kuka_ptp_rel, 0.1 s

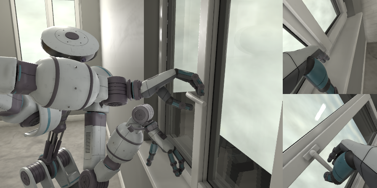R joints -18 129 53 133 -1 -44 108, 689 -44 1375, 79 32 -52, 39 40 83, 36, tips 22 30 153, 30 86 154, 6 86 155. L joints 34 -23 -8 143 -27 -115 -16, 520 92 1003, 0 0 -100, -100 0 0, 119, tips 21 14 152, 30 -130 154, 6 -130 154. Torso joints 475. Camera 963 -803 1602, -51 82 -26, 85 53 0

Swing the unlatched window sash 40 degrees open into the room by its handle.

R: PTP_REL {A1 -0.73, A2 0.41, A3 0.19, A4 -0.47, A5 -0.54, A6 -0.15, A7 0.27}
R: GRIP(25.7)
R: SET_thumb({thumb_x 0.0, thumb_y 2.0, thumb_z 0.0})
R: SET_index({index_x 0.0, index_y -2.0, index_z 0.0})
R: SET_middle({middle_x 0.0, middle_y -1.7, middle_z 0.0})
